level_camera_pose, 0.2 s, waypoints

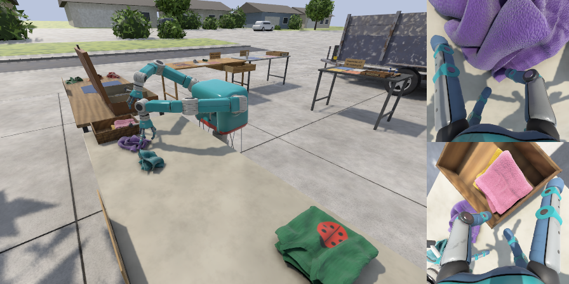R -553 472 1339, -30 93 -22, 77 37 52, 34, tips 0 -24 123, 92 0 112, 0 23 123, -97 0 108. L -420 602 1147, 0 100 0, -97 0 23, 38, tips 0 25 123, 93 0 112, 0 -26 123, -96 0 108. Base. Camera 640, 0 49 87, 100 1 0
R362618585470593478577537552034t500500500i500500500m500500500r500500500 L395650537500600500403500523038t500500500i500500500m500500500r500500500 B500500500

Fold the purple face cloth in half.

R362618585470593479577537553034i504500496 L395653537500600500404500526038i503500497r501500501
